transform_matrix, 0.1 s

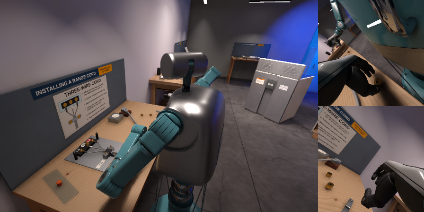R 376 -498 132, 65 2 -76, 76 -16 64, 18, tips 17 23 106, 17 70 108, 6 44 75. L 224 13 39, 0 0 -100, 10 99 0, 35, tips 15 -22 124, 24 -72 126, 6 -72 125. Base. Camera -133 673 723, 39 -80 -45, -89 -45 4
right matrix: 0.109 0.756 0.645 0.376 0.988 -0.156 0.016 -0.498 0.113 0.636 -0.764 0.132; gripper: 0.018; thumb: 0.017 0.023 0.106; index: 0.017 0.070 0.108; middle: 0.006 0.044 0.075
left matrix: -0.995 0.104 -0.003 0.224 0.104 0.995 -0.004 0.013 0.003 -0.004 -1.000 0.039; gripper: 0.035; thumb: 0.015 -0.022 0.124; index: 0.024 -0.072 0.126; middle: 0.006 -0.072 0.125
base: 0.000 0.000 0.000

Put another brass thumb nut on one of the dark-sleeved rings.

right matrix: 0.109 0.756 0.645 0.376 0.988 -0.156 0.016 -0.499 0.113 0.635 -0.764 0.132; gripper: 0.019
left matrix: -0.995 0.104 -0.003 0.224 0.104 0.995 -0.003 0.014 0.003 -0.004 -1.000 0.030; thumb: 0.015 -0.022 0.125; index: 0.024 -0.071 0.126
